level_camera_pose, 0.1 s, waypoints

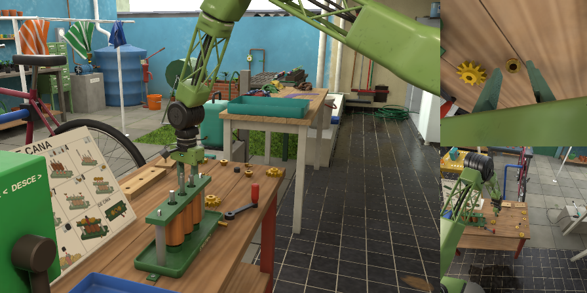R -105 489 1171, 0 100 0, -77 0 64, 48. Base. Camera 524, 0 29 96, 100 0 0
R474622543500600500423500564048 B500500500

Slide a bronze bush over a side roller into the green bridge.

R474625543 B500499500
